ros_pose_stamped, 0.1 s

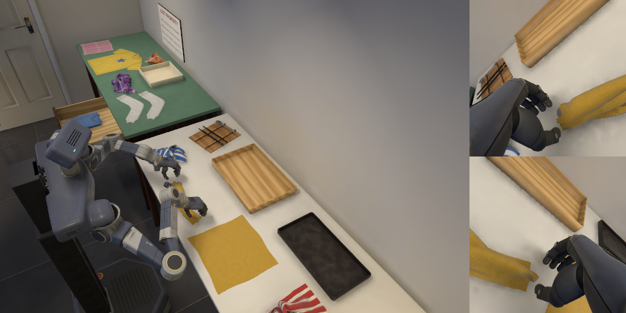R 468 -148 876, 0 0 -100, 100 3 0, 36, tips 15 21 124, 21 72 125, 4 72 125, -13 73 122, -28 75 109. L 467 147 875, 0 0 -100, -100 3 0, 38, tips 15 -21 124, 21 -74 125, 4 -74 125, -12 -73 122, -28 -75 109. Base. Camera 109 -1141 2159, 38 65 -66, 86 -50 0
right_pose: {position: {x: 0.4678, y: -0.1478, z: 0.8760}, orientation: {x: -0.696, y: -0.718, z: 0.000, w: 0.001}}
right_gripper: {position: 0.0359}
right_thumb: {thumb_x: 0.0152, thumb_y: 0.0214, thumb_z: 0.1244}
right_index: {index_x: 0.0209, index_y: 0.0722, index_z: 0.1251}
right_middle: {middle_x: 0.0039, middle_y: 0.0723, middle_z: 0.1252}
right_ring: {ring_x: -0.0128, ring_y: 0.0729, ring_z: 0.1215}
right_little: {little_x: -0.0276, little_y: 0.0749, little_z: 0.1094}
left_pose: {position: {x: 0.4671, y: 0.1472, z: 0.8754}, orientation: {x: -0.695, y: 0.719, z: 0.001, w: 0.001}}
left_gripper: {position: 0.0378}
left_thumb: {thumb_x: 0.0152, thumb_y: -0.0214, thumb_z: 0.1240}
left_index: {index_x: 0.0206, index_y: -0.0742, index_z: 0.1251}
left_middle: {middle_x: 0.0041, middle_y: -0.0743, middle_z: 0.1251}
left_ring: {ring_x: -0.0125, ring_y: -0.0732, ring_z: 0.1216}
left_little: {little_x: -0.0278, little_y: -0.0751, little_z: 0.1089}
base: {forward: 0.0000, left: 0.0000, turn_left: 0.000}

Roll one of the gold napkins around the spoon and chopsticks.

right_pose: {position: {x: 0.4608, y: -0.1451, z: 0.8723}, orientation: {x: -0.679, y: -0.734, z: 0.000, w: 0.001}}
right_gripper: {position: 0.0358}
right_thumb: {thumb_x: 0.0150, thumb_y: 0.0207, thumb_z: 0.1243}
right_index: {index_x: 0.0210, index_y: 0.0725, index_z: 0.1250}
right_middle: {middle_x: 0.0041, middle_y: 0.0719, middle_z: 0.1252}
right_ring: {ring_x: -0.0133, ring_y: 0.0723, ring_z: 0.1217}
right_little: {little_x: -0.0280, little_y: 0.0745, little_z: 0.1090}
left_pose: {position: {x: 0.4585, y: 0.1302, z: 0.8716}, orientation: {x: -0.673, y: 0.740, z: 0.001, w: 0.001}}
left_gripper: {position: 0.0266}
left_thumb: {thumb_x: 0.0157, thumb_y: -0.0277, thumb_z: 0.1231}
left_index: {index_x: 0.0206, index_y: -0.0719, index_z: 0.1246}
left_middle: {middle_x: 0.0041, middle_y: -0.0727, middle_z: 0.1245}
left_ring: {ring_x: -0.0125, ring_y: -0.0726, ring_z: 0.1216}
left_little: {little_x: -0.0277, little_y: -0.0749, little_z: 0.1089}
base: {forward: 0.0001, left: -0.0003, turn_left: 0.000}
